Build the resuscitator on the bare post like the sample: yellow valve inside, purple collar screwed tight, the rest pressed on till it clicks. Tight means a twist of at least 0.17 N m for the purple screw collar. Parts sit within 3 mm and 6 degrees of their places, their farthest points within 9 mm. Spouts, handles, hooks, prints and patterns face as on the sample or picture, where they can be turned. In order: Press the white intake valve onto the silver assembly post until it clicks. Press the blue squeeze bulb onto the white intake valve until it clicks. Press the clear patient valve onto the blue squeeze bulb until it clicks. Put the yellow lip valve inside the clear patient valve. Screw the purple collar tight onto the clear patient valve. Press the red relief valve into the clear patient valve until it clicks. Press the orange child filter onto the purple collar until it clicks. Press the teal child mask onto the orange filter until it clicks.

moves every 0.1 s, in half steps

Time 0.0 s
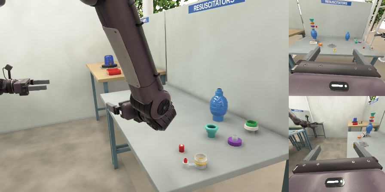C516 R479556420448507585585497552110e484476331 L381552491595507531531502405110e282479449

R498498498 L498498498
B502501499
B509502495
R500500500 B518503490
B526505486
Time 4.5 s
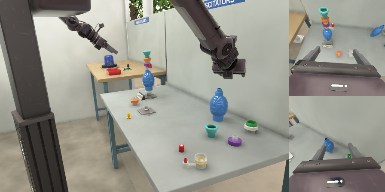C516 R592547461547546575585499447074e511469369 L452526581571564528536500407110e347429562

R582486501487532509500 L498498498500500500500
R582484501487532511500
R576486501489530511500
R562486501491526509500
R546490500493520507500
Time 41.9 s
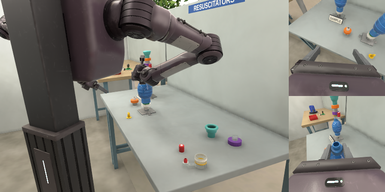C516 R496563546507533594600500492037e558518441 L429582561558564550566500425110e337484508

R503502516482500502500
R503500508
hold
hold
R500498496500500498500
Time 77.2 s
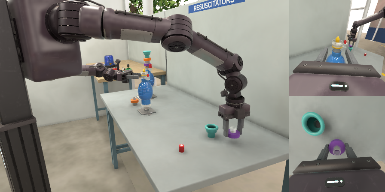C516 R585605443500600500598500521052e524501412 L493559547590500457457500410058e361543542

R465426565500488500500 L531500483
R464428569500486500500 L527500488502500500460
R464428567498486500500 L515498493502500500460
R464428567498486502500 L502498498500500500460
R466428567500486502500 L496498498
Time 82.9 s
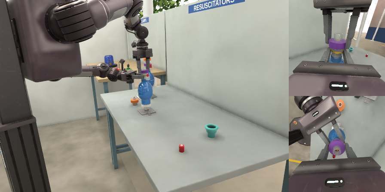C516 R496554546500600500583500556052e486470471 L499560544590500457457500410039e366545542

R499502494500604500500
R497502494500604500500e496510504
R497502494500606500500e496502502 Le510506495
R497502494500606500500e492504505
R497502494500604500500e494506505
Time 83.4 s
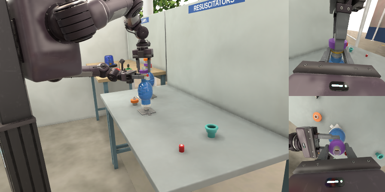C516 R497554545501600500592499460052e486471472 L498560544590500457457500410039e367545541

R497502494500604500500
R497502494502604500500e497510506
R495502494502604500500e496500502
R495502494502604500500e496506504
R496502496500604500500e492506505
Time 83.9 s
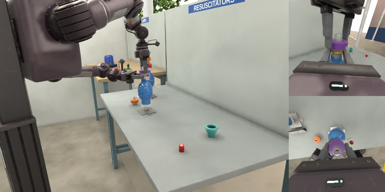C516 R497554545501600499516499401052e486471471 L498560544590500457457501410039e366545541

R496502496502604502500e495506506
R496502496502604500500e496506504
R496502496502604500500e496508504
R498502496502604500500e496508504
R498502496502604500500e496506504
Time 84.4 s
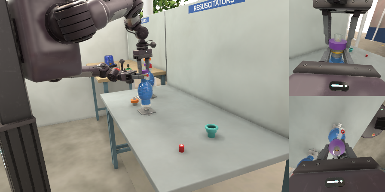C516 R497554545501600499426500433052e486471472 L498560544590500457457500410039e367545541

R498502498502606500500e494504505
R498502498502606500500e496508504
R498502498502604500500e496506504
R498502498502604500500e494502505
R498502498502604500500e494504505
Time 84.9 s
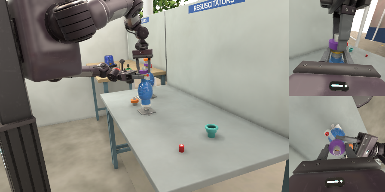C516 R496554545500600499404500527052e486471472 L499560544590500457457500410039e367545541

R498502498502604500500
R500502498502604500500
R500502496502598500500e501522506
R500502496502560500500
R500502496502520500500
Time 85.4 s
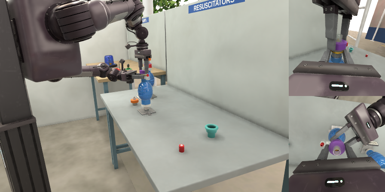C516 R496554545500600499450501586052e487474472 L499560544590500457457500410039e367545541

hold
hold
R500502496500500500510
hold
hold
hold
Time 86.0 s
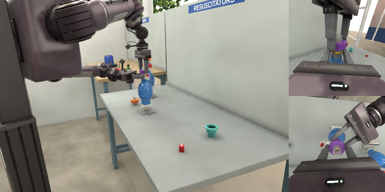C516 R496554545500600499451501587052e486474472 L499560544590500457457500410039e367545541

hold
hold
R498496496502492500500
R498496496502454500500
R499498494500414500500
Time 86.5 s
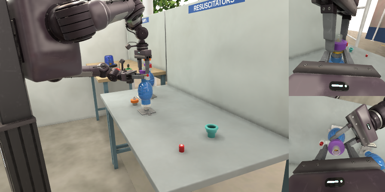C516 R496555546500600500438500578062e487473472 L499560544590500457457500410039e367545541

R499498494500396500500e486480503
R499498494500394500500
R499498494500394500500
R499498494500394500500
R499498494500394500500e489496507
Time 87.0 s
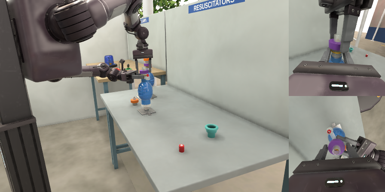C516 R496555545500600500401500488062e485467471 L499560544590500457457500410039e367545541

R500498496500396500500
R500498496500394500500e494504505
R499498494500394500500e497510506
R500500496500394500500e495510506
R500498496500394500500e493506507
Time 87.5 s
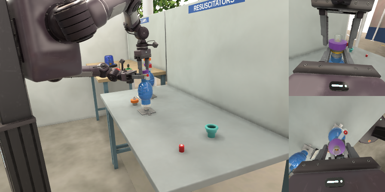C516 R496555545500600500458500409062e485466471 L499560544590500457457500410039e367545541

R498498496500394500500e495508506
R499498494500394500500e495506506
R499500494500394500500e496506504
R500498496500394500500e494506505
R500498496500394500500e495508506
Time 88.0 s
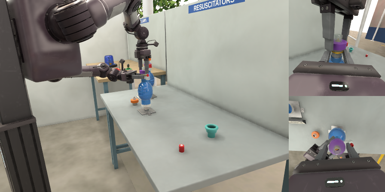C516 R496554545501600500555499417062e485466471 L499560544590500457457500410039e367545541

R500498496500394500500e495508506
R499498494500394502500e496504504
R497498494500394502500e494502505
R500498496500394500500e493504507
R500498496500394500500e493506507
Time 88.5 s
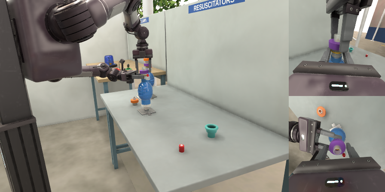C516 R496554545500600500600500504062e484466471 L499560544590500457457500410039e367545541

R500498496500396500500e496508504
R500498496500394500500e496508504
R500498496500394500500e496508504
R499498494500394500500e496506504
R499498494500394500500
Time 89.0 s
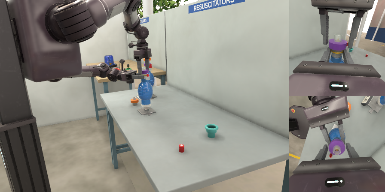C516 R496554545500600500549500587062e485466470 L499560544590500457457500410039e367545541

R500498496500402500500
R498498496500440500500
R500498496500480500500
hold
hold
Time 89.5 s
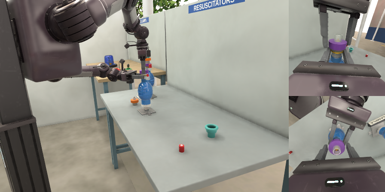C516 R496554545501600500504500600062e483463470 L499560544590500457457500410039e367545541

R499498494500500500495
hold
hold
R500498496500500500495
hold
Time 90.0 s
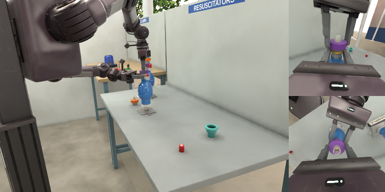C516 R496554545500600500504500600052e483462470 L499560544590500457457500410039e367545541

R500498496500502500495
hold
hold
R500498496500500500505
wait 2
R500498496502544500500
R500498496502588500500
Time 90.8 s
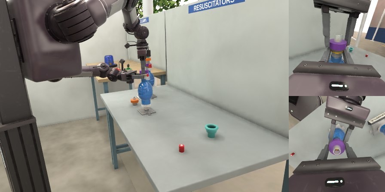C516 R496554545501600500518500598052e484463470 L499560544590500457457500410039e367545541

R500498496500602500500
R498498496500602500500
R498498496502602500500
R497498494502602500500
R499498494502602500500e501520506
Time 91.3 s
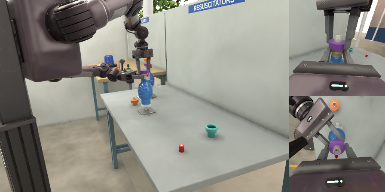C516 R496554545501600500592500539052e486470471 L499560544590500457457500410039e367545541

R497498494500602500500e493510507
R497498494500602500500e492504505
R497498494502602500500e495506506
R497498494502602500500e496506504
R497500494502602500500e493502507
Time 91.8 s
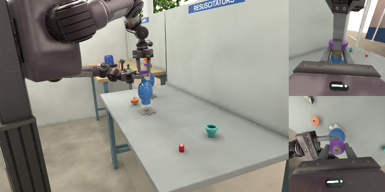C516 R497554545501600500584499445052e486471471 L499560544590500457457500410039e366545541

R497500494500602500500e492504505
R498500496502602500500e494504505
R498500496502602500500
R498500496502602500500e496508504
R498500496502602500500e494502505
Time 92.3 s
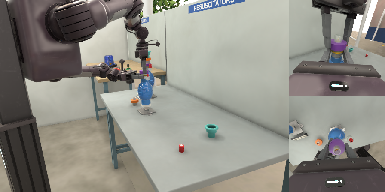C516 R497554545501600499501499400052e486471472 L498560544590500457457500410039e367545541

R496500496502602500500e494504505
R496500496502604500500e496502502
R498500496502602500500
R498500498502602500500e498508502
R498500498502602500500e496502502
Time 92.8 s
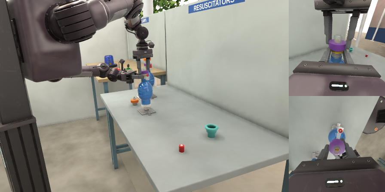C516 R496554545500600499417500444052e486471472 L498560544590500457457500410039e367545541

R498500496502602500500e496506504
R498500496502604500500e496506504
R498500496502604500500e496504504
R498500496502602500500e495506506
R500500496502602500500
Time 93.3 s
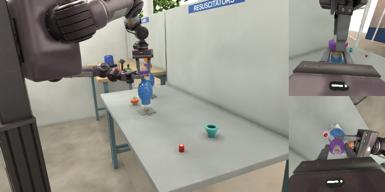C516 R496554545500600499408500539052e486471472 L498560544590500457457500410039e367545541

R500500496502594500500e497520508
R500498496500558500500
R500498496500520500500
R500498496502504500500
hold
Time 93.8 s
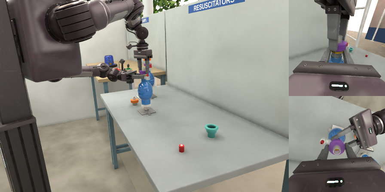C516 R496555545500600499435501576052e486473472 L499560544590500457457500410039e367545541

hold
R500498496500500500510
R500498496500500500509
hold
hold
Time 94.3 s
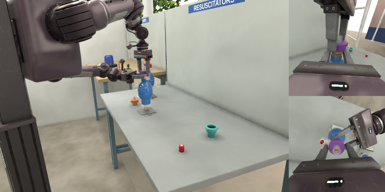C516 R496554546500600499435501576061e486473472 L499560544590500457457500410039e367545541

R499500494502492500500
R497500494500456500500
R499498494500418500500
R498498496500400500500
R499498494500398500500e488476499
